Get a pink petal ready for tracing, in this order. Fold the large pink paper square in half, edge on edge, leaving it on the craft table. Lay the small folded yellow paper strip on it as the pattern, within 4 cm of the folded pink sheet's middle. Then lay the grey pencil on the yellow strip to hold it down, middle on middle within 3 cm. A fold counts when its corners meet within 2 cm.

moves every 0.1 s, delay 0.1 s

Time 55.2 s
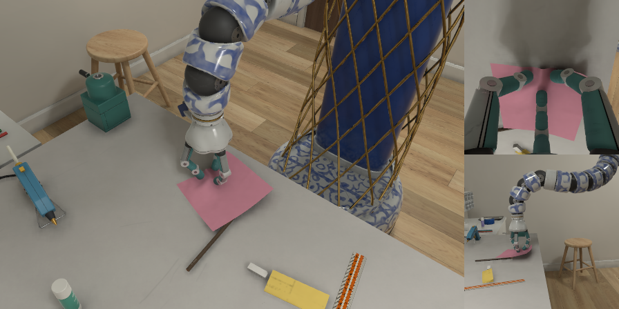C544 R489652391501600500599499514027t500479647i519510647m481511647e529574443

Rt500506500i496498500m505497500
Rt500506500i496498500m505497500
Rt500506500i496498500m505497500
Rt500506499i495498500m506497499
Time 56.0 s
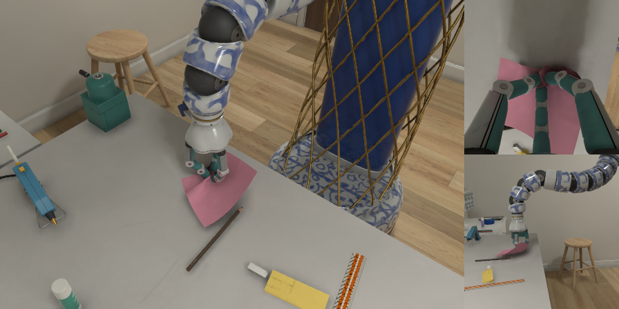C544 R489652391501600500599499514009t500490647i513507647m489506647e529574443

Rt500506499
Rt500504498i494497497m506496497
Rt500506496i489494495m511493495
Rt500509494i485491492m515490492
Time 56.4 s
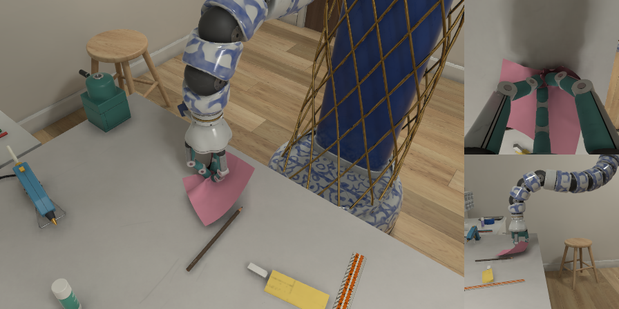C544 R489652391501600500599499514006t500493647i512507647m489507647e529574443

Rt500510494
R501501500
hold
hold
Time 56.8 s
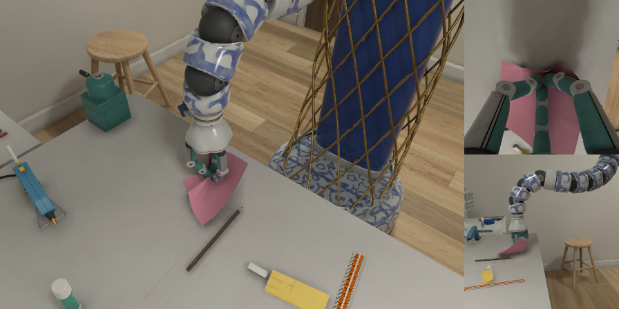C544 R489653391501600500599499514002t500493646i509506646m492505646e529574443

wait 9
R501499500
hold
hold
hold
Rt500509495i488493493m512493493
Rt500501498i495497496m505497496
Rt500488500i507503499m493504499
Rt500481500i514508500m486508500
Rt500480501i515509501m484509501
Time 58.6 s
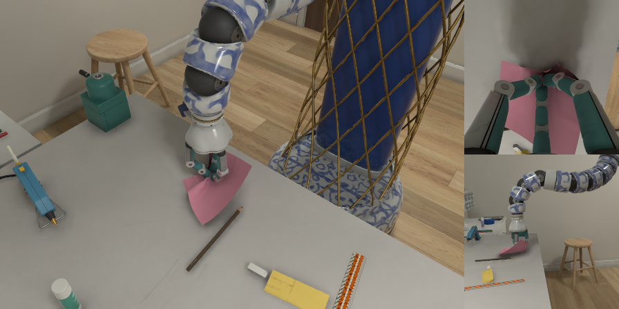C544 R489653391501600500599499514004t500491645i509505645m491505645e529574443

Rt500488501i511506502m489506502
Rt500496501i505503501m495503501
hold
hold
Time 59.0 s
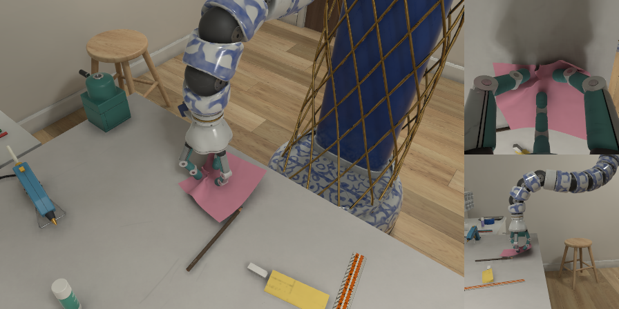C544 R489652391501600500599499514037t500473647i523513646m477513647e529574443

hold
hold
Rt500499500
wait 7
Rt500499500
R501498500
R501493501
R501485501
R500475502t500501500
